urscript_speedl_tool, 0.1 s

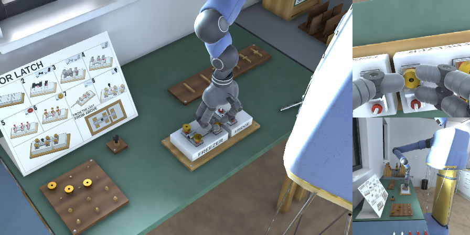R 137 1036 1006, 0 100 0, -89 0 -46, 12, tips 0 -20 159, 15 14 160, -15 15 161. Base. Camera 1111, 1 71 71, 100 -1 0

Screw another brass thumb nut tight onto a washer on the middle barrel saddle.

speedl(in_tool([0.000, 0.000, 0.000, 0.00, 0.01, 1.78]), a=5)
rq_move(255)
set_thumb([0.000, 0.000, 0.000])
set_index([0.000, 0.000, 0.000])
set_middle([0.000, 0.000, 0.000])
set_base([0.000, 0.000, 0.00])
